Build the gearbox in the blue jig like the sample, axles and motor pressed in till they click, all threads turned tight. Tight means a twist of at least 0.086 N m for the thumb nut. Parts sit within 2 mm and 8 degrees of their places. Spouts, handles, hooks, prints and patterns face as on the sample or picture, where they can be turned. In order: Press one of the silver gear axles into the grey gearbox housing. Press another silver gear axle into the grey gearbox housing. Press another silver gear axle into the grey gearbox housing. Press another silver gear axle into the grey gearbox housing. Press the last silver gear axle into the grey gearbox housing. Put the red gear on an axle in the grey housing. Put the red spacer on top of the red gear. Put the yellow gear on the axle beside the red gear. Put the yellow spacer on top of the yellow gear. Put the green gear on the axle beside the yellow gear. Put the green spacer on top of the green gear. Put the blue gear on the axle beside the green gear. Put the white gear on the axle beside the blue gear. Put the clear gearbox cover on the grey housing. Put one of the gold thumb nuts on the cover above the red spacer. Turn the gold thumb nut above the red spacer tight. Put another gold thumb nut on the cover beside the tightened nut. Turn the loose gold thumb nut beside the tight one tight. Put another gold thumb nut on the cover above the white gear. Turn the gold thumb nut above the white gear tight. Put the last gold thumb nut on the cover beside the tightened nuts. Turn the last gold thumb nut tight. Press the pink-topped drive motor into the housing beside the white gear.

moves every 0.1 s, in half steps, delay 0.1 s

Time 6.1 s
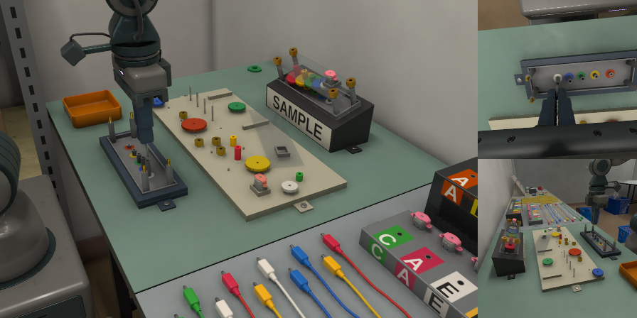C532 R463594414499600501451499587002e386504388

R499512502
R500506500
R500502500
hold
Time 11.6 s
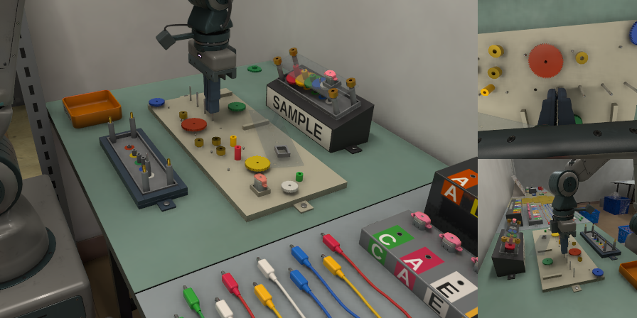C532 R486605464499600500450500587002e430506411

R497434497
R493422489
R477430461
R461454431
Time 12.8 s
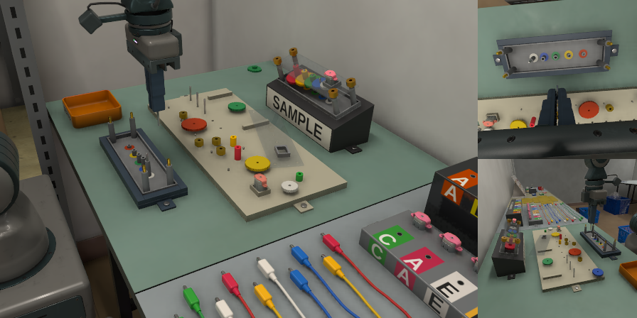C532 R465587427500600501450499587002e390503389

R483536469
R494534487
R501522498
hold
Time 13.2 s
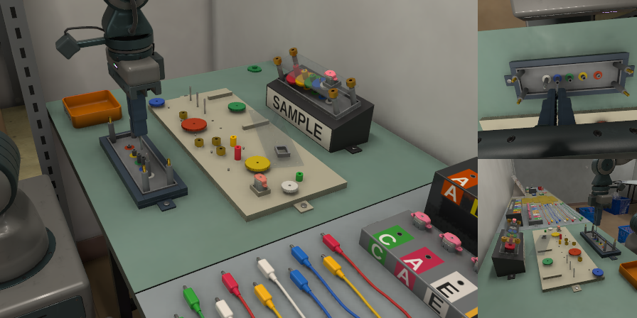C532 R460594419499600500450499587002e384504388

hold
hold
R502506501
R500514500
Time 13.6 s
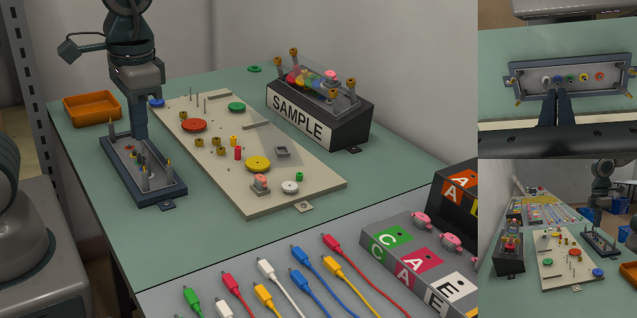C532 R460595419499600500450499587002e385504388

R500516500
R500512500
hold
R500502500
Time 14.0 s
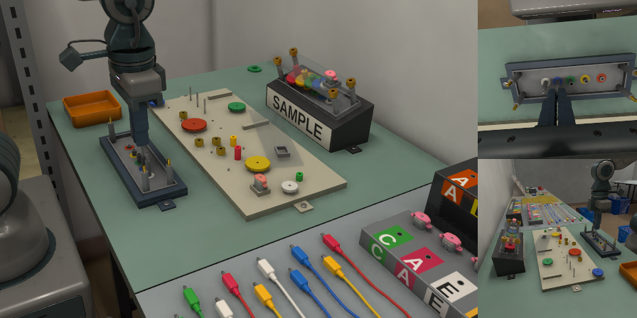C532 R460598419499600500450499587002e386504389

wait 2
R500510500
R500520500
R500526500
R500524500
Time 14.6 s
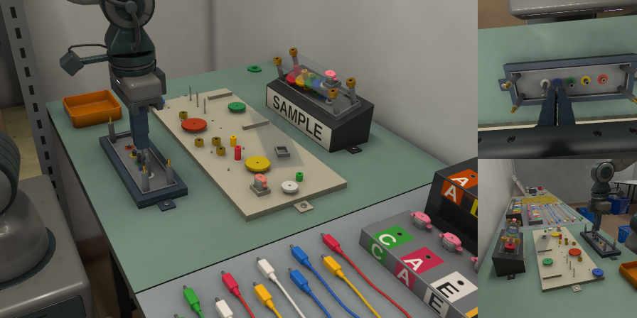C532 R460600419499600500450499587002e387503389

R500520500
R500516500
R500516500
hold
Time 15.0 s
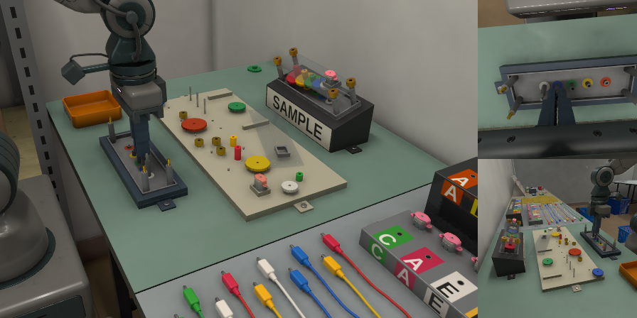C532 R460602419499600500450499587002e389503390

R500508500
R500502500
R500498500
R500494500
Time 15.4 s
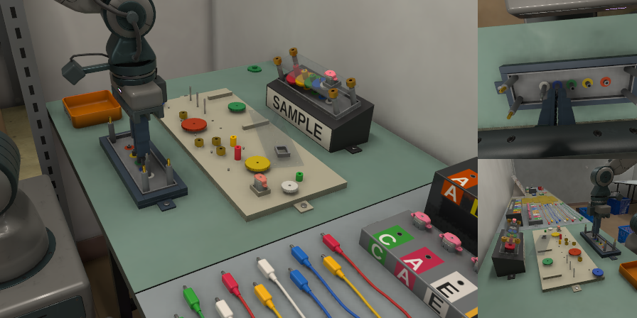C532 R460602419499600500450499587002e389503390

hold
hold
hold
R500502500
R500504500500500500511
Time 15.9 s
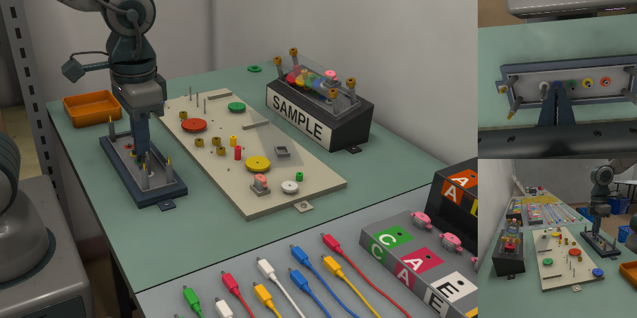C532 R460602419499600500450499587002e388503389

R500504500
hold
hold
R500498500
R500480500
